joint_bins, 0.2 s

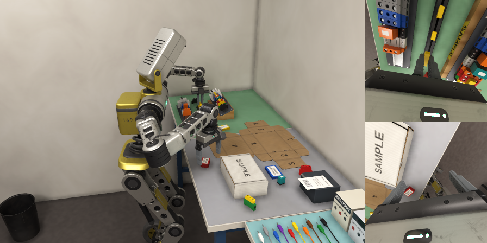R joints 107 79 -90 130 -76 101 -86, 310 -301 175, 0 0 -100, -67 -74 0, 110. L joints 76 104 -80 112 92 -86 -71, 286 494 90, 0 0 -100, 98 19 0, 12. Torso joints 398. Base. Camera 261 -1443 896, -4 90 -44, 100 3 -4

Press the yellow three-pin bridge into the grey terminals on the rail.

128 128 128 128 128 128 128 255 137 152 132 129 135 116 106 0 129 128 128 128
